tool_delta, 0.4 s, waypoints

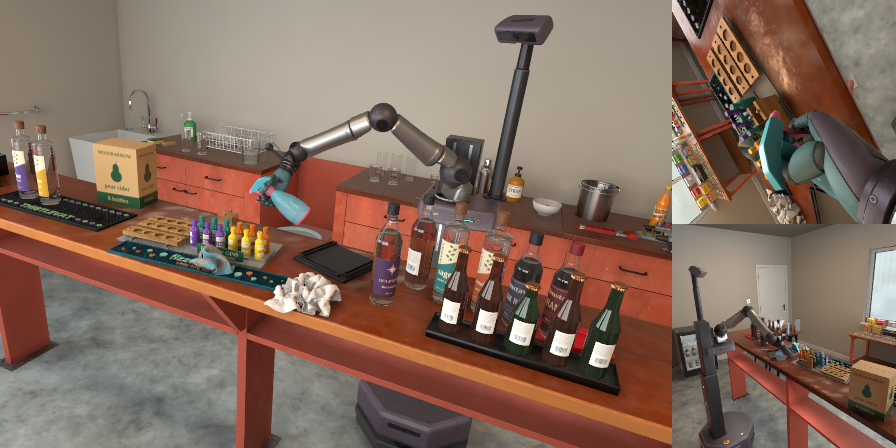R -213 513 1585, -23 14 -96, -39 90 22, 17, tips 18 35 121, 20 69 124, 5 65 122, -12 70 122, -27 76 108. Base. Camera 674, 3 35 93, 100 -9 0

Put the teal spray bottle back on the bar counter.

R500500500499500500485t502508498i500493498m500498498r500500500l500500500 B499509500
